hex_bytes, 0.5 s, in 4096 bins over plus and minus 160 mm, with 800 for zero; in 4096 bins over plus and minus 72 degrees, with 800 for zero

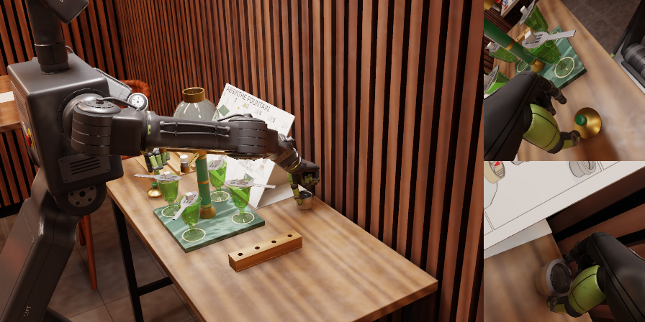R 132 815 1452, 17 98 -9, 52 -1 86, 35, tips 15 10 124, 15 77 126, 6 44 64, -10 41 57, -21 40 52. L -334 777 1586, 0 100 0, -49 0 87, 30, tips 15 -16 125, 15 -78 126, 7 -44 74, -10 -40 66, -21 -39 60. Base. Camera 858, -3 43 90, 100 7 0

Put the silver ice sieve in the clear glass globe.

78E717331800800800C9E80080080080080080080080D7ED7F981E7F27FB80C7F7800800800800800800B00800800800800800800800800800800800800800800800800800800
